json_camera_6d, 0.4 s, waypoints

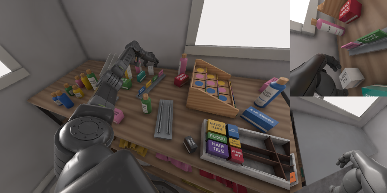R 589 158 62, 9 71 70, 94 -29 16, 56, tips 15 11 124, 24 82 125, 6 82 125, -10 40 66, -21 39 59. L 43 -242 845, 7 27 96, -99 9 5, 56, tips 15 -11 124, 24 -82 126, 7 -82 125, -10 -40 66, -21 -39 60. Base. Head 52 40. Camera 497, -10 -71 -70
{"right": {"position": [0.589, 0.158, 0.062], "rotation": [-0.320, -0.647, 0.692, 0.943, -0.290, 0.165], "gripper": 0.056, "thumb": [0.015, 0.011, 0.124], "index": [0.024, 0.082, 0.125], "middle": [0.006, 0.082, 0.125], "ring": [-0.010, 0.040, 0.066], "little": [-0.021, 0.039, 0.059]}, "left": {"position": [0.043, -0.242, 0.845], "rotation": [0.068, 0.960, -0.273, -0.995, 0.086, 0.052], "gripper": 0.056, "thumb": [0.015, -0.011, 0.124], "index": [0.024, -0.082, 0.126], "middle": [0.007, -0.082, 0.125], "ring": [-0.010, -0.040, 0.066], "little": [-0.021, -0.039, 0.060]}, "base": [0.000, 0.000, 0.000], "head": [0.905, 0.699]}

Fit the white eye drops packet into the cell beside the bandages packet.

{"right": {"position": [0.589, 0.158, 0.062], "rotation": [-0.320, -0.647, 0.692, 0.943, -0.290, 0.165], "gripper": 0.056, "thumb": [0.015, 0.011, 0.124], "index": [0.024, 0.082, 0.125], "middle": [0.006, 0.082, 0.125], "ring": [-0.010, 0.040, 0.066], "little": [-0.022, 0.039, 0.059]}, "left": {"position": [0.045, -0.228, 0.859], "rotation": [0.069, 0.960, -0.272, -0.995, 0.087, 0.053], "gripper": 0.055, "thumb": [0.015, -0.012, 0.124], "index": [0.024, -0.082, 0.126], "middle": [0.006, -0.083, 0.125], "ring": [-0.010, -0.040, 0.066], "little": [-0.021, -0.039, 0.060]}, "base": [0.000, 0.000, 0.000], "head": [0.903, 0.699]}
